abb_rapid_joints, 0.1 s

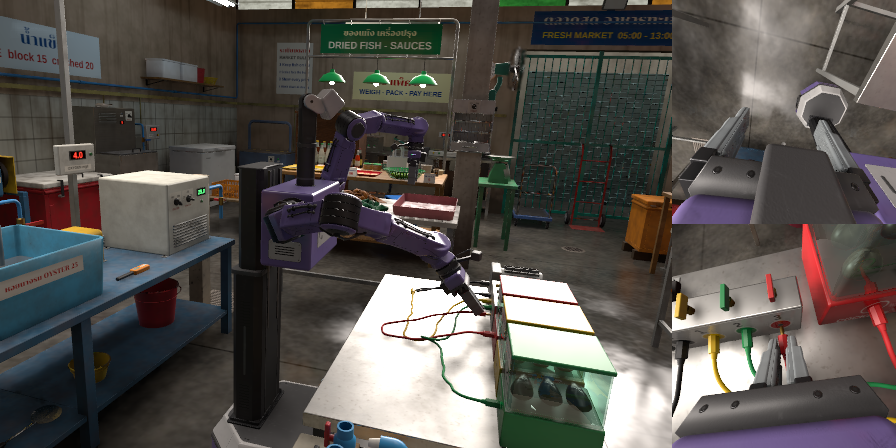R joints 116 43 53 104 46 59 61, 632 -205 852, 65 -2 -76, -3 -100 0, 13. L joints 168 -14 -51 98 50 -102 -20, 364 460 1112, 0 0 -100, 0 -100 0, 94. Torso joints 630. Base. Camera 539 -1496 1357, -24 95 -22, 97 25 5
T_ROB_R: MoveAbsJ [116.0,43.4,52.8,104.2,46.2,58.9,60.6], vmax, fine, tool0;
T_ROB_R: g_MoveTo 12.6;
T_ROB_L: MoveAbsJ [167.5,-13.6,-51.5,98.1,50.2,-102.5,-20.1], vmax, fine, tool0;
T_ROB_L: g_MoveTo 94.0;
Set_torso [630.3];
Set_base [0.0,0.0,0.0];

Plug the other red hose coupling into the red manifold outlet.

T_ROB_R: MoveAbsJ [114.7,41.7,53.5,100.3,48.0,57.5,59.1], vmax, fine, tool0;
T_ROB_R: g_MoveTo 0.4;
Set_base [-0.2,0.0,0.0];
